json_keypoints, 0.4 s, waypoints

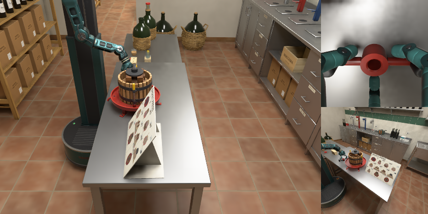R 60 338 30, 0 0 -100, -53 -85 0, 58, tips 0 -37 152, 33 19 153, -32 19 152. Base. Camera 1760 592 982, -82 -1 -57, -2 100 2
{"arm": {"points": [60.0, 338.2, 150.5, 81.2, 371.2, 30.5, 39.7, 304.8, 30.5], "thumb": [0.0, -37.4, 152.0], "index": [32.5, 18.8, 152.5], "middle": [-32.4, 18.7, 152.0]}, "base": [0.0, 0.0, 0.000]}

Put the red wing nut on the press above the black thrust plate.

{"arm": {"points": [59.9, 338.6, 140.3, 81.1, 372.0, 20.5, 39.5, 305.5, 20.2], "index": [32.7, 18.6, 152.4], "middle": [-32.6, 18.5, 151.9]}}
